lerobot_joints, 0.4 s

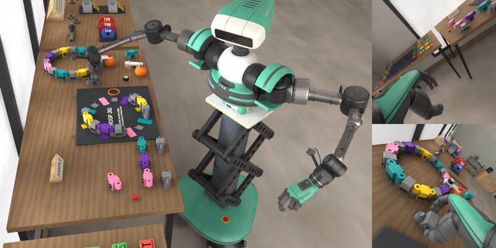R joints 83 83 -97 63 62 -81 109, 340 -745 51, 0 1 -100, -53 -85 -1, 53, tips 15 13 124, 24 80 126, 6 81 125, -10 40 66, -21 39 60. L joints 82 123 -89 107 126 -50 -54, 308 538 137, 1 -2 -100, -91 41 -2, 44, tips 16 -17 124, 24 -76 125, 7 -77 125, -10 -40 66, -21 -39 60. Torso joints 250. Base. Camera 1256 894 1187, -57 -55 -62, -74 67 8
{"right_j1.pos": 83.0, "right_j2.pos": 83.4, "right_j3.pos": -96.9, "right_j4.pos": 63.0, "right_j5.pos": 61.9, "right_j6.pos": -80.9, "right_j7.pos": 109.4, "right_grip.pos": 55, "right_thumb_x.pos": 15.1, "right_thumb_y.pos": 13.0, "right_thumb_z.pos": 124.4, "right_index_x.pos": 23.9, "right_index_y.pos": 80.3, "right_index_z.pos": 125.6, "right_middle_x.pos": 6.0, "right_middle_y.pos": 80.7, "right_middle_z.pos": 125.4, "right_ring_x.pos": -9.9, "right_ring_y.pos": 40.2, "right_ring_z.pos": 65.9, "right_little_x.pos": -21.0, "right_little_y.pos": 39.0, "right_little_z.pos": 60.0, "left_j1.pos": 81.7, "left_j2.pos": 122.6, "left_j3.pos": -88.8, "left_j4.pos": 107.4, "left_j5.pos": 125.6, "left_j6.pos": -50.4, "left_j7.pos": -54.1, "left_grip.pos": 46, "left_thumb_x.pos": 15.6, "left_thumb_y.pos": -17.0, "left_thumb_z.pos": 124.2, "left_index_x.pos": 24.2, "left_index_y.pos": -75.7, "left_index_z.pos": 125.3, "left_middle_x.pos": 6.7, "left_middle_y.pos": -76.5, "left_middle_z.pos": 125.4, "left_ring_x.pos": -10.0, "left_ring_y.pos": -40.2, "left_ring_z.pos": 65.8, "left_little_x.pos": -21.1, "left_little_y.pos": -39.1, "left_little_z.pos": 60.0, "t1.pos": 249.9, "forward.pos": 0.0, "left.pos": 0.0, "turn_left.pos": 0.0}

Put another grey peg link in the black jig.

{"right_j1.pos": 82.4, "right_j2.pos": 83.0, "right_j3.pos": -97.1, "right_j4.pos": 62.5, "right_j5.pos": 62.1, "right_j6.pos": -80.1, "right_j7.pos": 109.7, "right_grip.pos": 50, "right_thumb_x.pos": 15.1, "right_thumb_y.pos": 16.0, "right_thumb_z.pos": 124.4, "right_index_x.pos": 23.9, "right_index_y.pos": 77.3, "right_index_z.pos": 125.6, "right_middle_x.pos": 6.0, "right_middle_y.pos": 77.7, "right_middle_z.pos": 125.4, "right_ring_x.pos": -9.7, "right_ring_y.pos": 40.5, "right_ring_z.pos": 66.5, "right_little_x.pos": -21.4, "right_little_y.pos": 39.4, "right_little_z.pos": 60.4, "left_j1.pos": 81.7, "left_j2.pos": 122.6, "left_j3.pos": -88.8, "left_j4.pos": 107.5, "left_j5.pos": 125.5, "left_j6.pos": -50.4, "left_j7.pos": -54.0, "left_grip.pos": 45, "left_thumb_x.pos": 16.1, "left_thumb_y.pos": -16.5, "left_thumb_z.pos": 124.2, "left_index_x.pos": 24.7, "left_index_y.pos": -75.5, "left_index_z.pos": 125.3, "left_middle_x.pos": 6.7, "left_middle_y.pos": -76.6, "left_middle_z.pos": 125.4, "left_ring_x.pos": -10.1, "left_ring_y.pos": -40.2, "left_ring_z.pos": 65.4, "left_little_x.pos": -20.8, "left_little_y.pos": -39.0, "left_little_z.pos": 60.0, "t1.pos": 250.0, "forward.pos": 0.0, "left.pos": 0.0, "turn_left.pos": 0.0}
